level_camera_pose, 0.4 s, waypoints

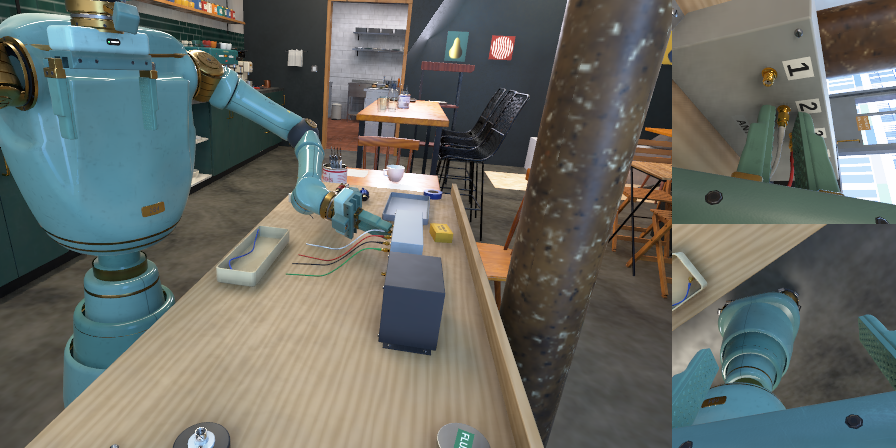R -305 94 598, 0 100 0, -50 0 -87, 110. L 126 333 870, 84 18 -51, -9 -89 -45, 15. Base. Camera 1255, 2 35 94, 100 -5 0
R424523399500600500450500413110 L532583467584518449491411455015 B500500500

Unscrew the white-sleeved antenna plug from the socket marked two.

R424523400 L531583467586527456486430430015
